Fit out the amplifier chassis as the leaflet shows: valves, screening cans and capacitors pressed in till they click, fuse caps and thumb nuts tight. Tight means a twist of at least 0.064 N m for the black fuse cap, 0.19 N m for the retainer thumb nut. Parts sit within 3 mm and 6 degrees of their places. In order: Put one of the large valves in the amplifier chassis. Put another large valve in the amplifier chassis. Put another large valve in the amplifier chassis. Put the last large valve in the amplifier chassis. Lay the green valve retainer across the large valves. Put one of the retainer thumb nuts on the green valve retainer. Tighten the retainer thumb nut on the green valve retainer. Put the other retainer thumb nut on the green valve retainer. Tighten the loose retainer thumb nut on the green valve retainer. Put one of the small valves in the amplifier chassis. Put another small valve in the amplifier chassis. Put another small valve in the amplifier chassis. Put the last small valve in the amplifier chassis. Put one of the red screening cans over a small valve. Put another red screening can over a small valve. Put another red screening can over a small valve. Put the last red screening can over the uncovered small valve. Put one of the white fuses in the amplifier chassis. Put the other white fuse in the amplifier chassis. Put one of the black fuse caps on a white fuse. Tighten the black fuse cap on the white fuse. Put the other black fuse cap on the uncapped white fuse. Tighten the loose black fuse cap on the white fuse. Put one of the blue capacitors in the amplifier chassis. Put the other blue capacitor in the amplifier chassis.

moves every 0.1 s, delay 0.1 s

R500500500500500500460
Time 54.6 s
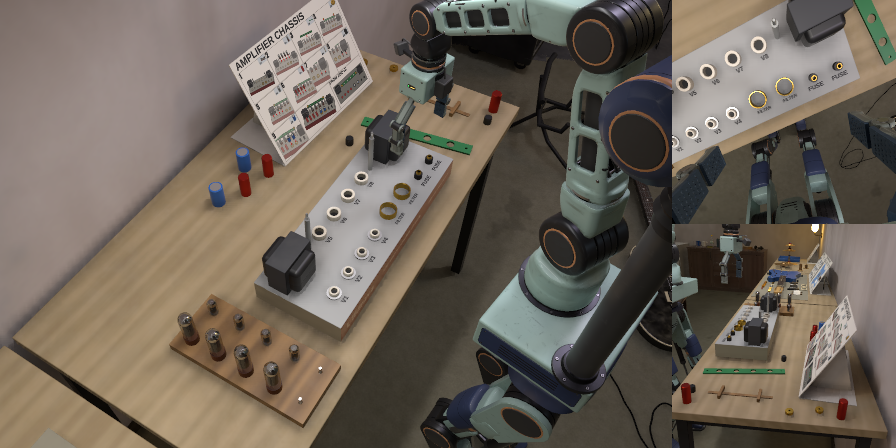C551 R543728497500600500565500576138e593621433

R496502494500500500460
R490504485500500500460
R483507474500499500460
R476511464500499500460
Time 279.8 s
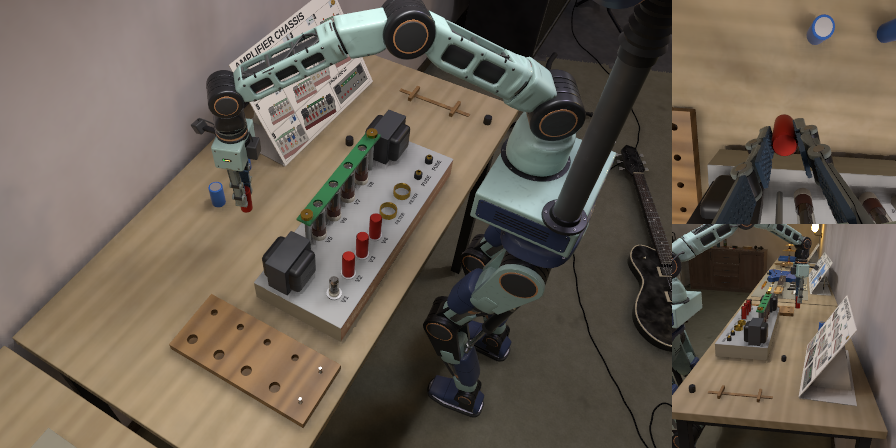C551 R449758479500600501518499598026e531662495

R521473463499495499500
R523474464500495499500
R526477464500495500500
R528481464500495500500
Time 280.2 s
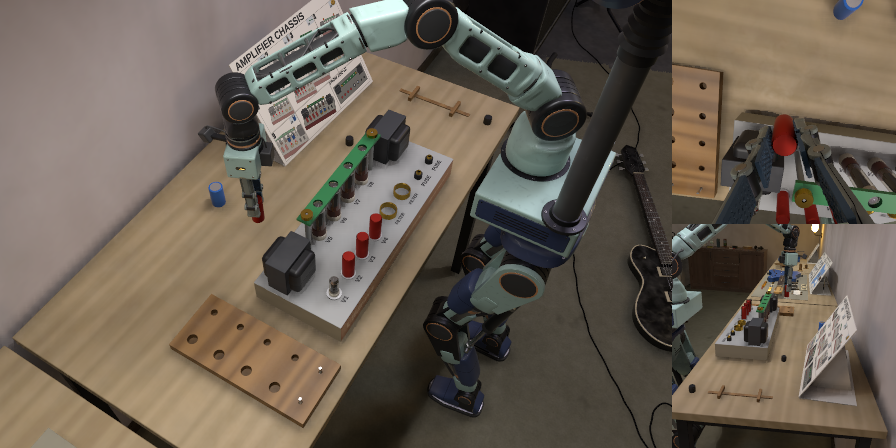C551 R459747463500600500510500600026e539652489

R532488464500495499500
R536495465500495499500
R538499467500494499500e518483495
R540500470500494499500
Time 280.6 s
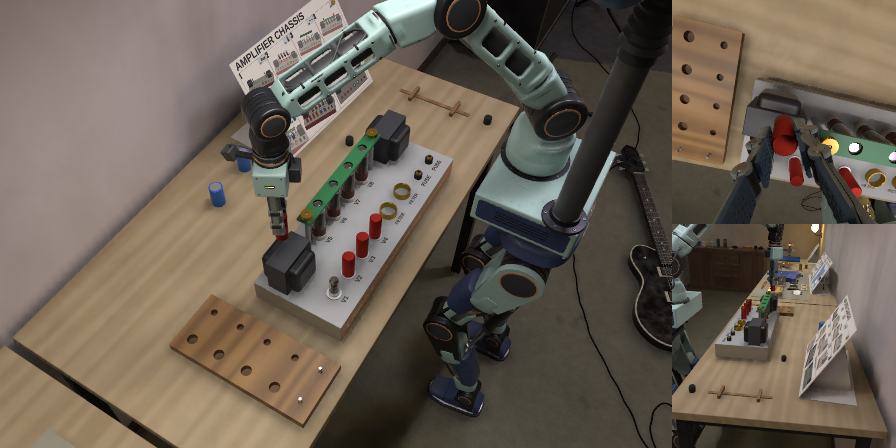C551 R472742449500600500503500600026e547643484

R541504473499495499500
R541509475499495500500
R534515480500496500500
R526519486500497499500
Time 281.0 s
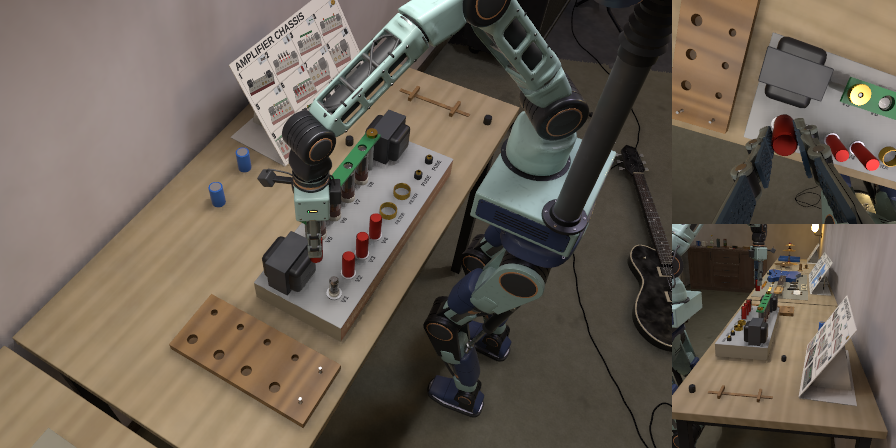C551 R492745435500600500494500600026e556636482

R516518492500498499500
R510514495
R505507498
hold
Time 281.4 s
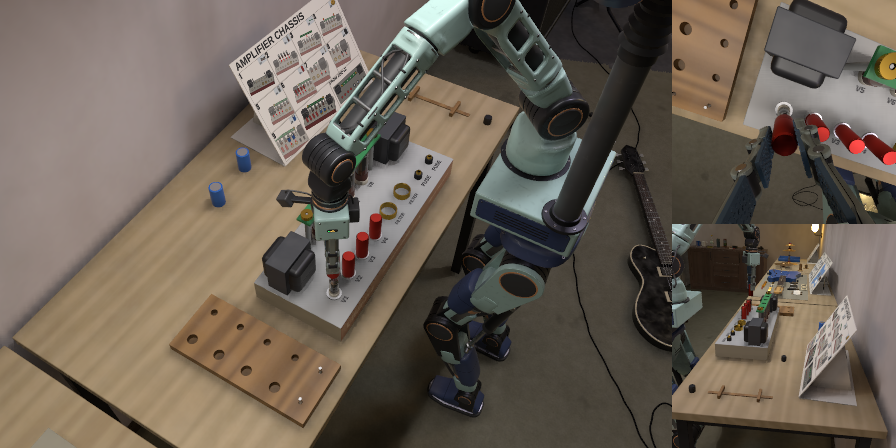C551 R498752431501600500491500600026e557636479

hold
hold
R500505499
R500511499
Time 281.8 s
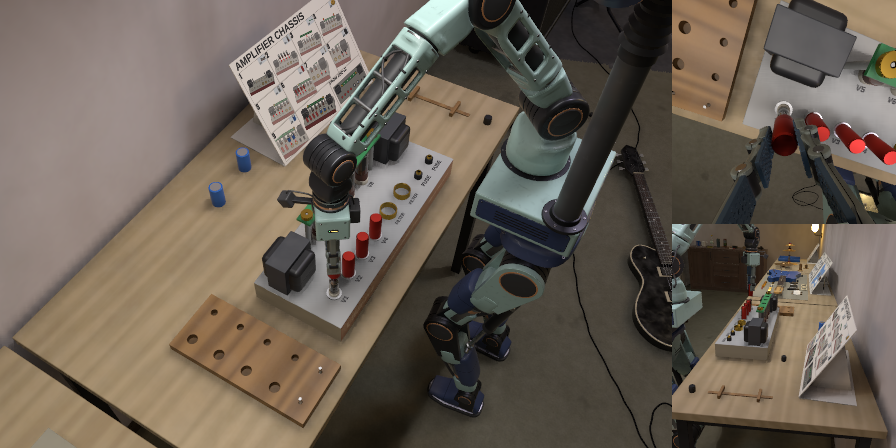C551 R498752432501600500491500600026e557636479

R499513500
R499514501
R500516500
R500519500
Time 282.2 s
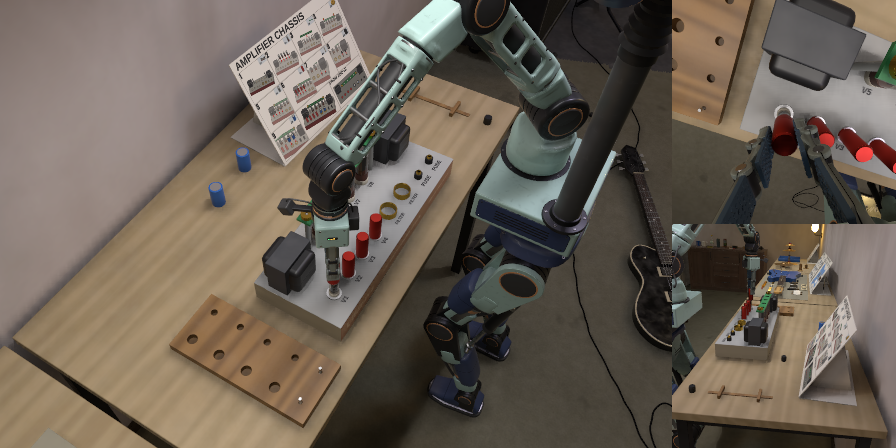C551 R498758432501600500491500600026e555638478

R500520500
R500519500
R500514500
R500509500
